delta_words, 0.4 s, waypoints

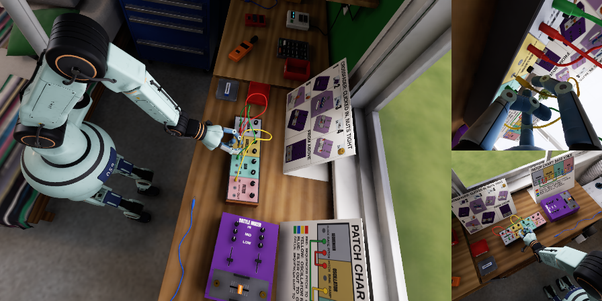R 95 783 385, 87 48 -10, 48 -88 -4, 26, tips 0 28 102, 15 9 147, -15 9 147. Base. Camera 1759, 6 90 42, 100 -6 0

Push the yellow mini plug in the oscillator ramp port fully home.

R right 0 close 14t500500500i490494499m509494499 B500500500
